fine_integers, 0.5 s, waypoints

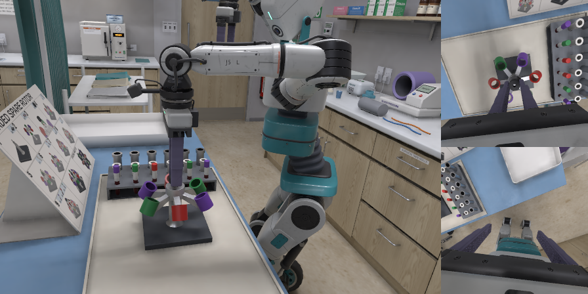R 299 57 351, 0 0 -100, 0 -100 0, 128. L 264 600 144, 1 1 -100, 48 -88 0, 28. Base. Camera 13 1221 486, 22 -90 -37, -96 -26 6
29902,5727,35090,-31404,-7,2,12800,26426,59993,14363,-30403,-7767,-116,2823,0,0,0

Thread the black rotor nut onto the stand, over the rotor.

29931,5749,35085,-31412,-7,2,12800,26505,59939,14151,-30214,8707,-64,1872,2,-1,-1
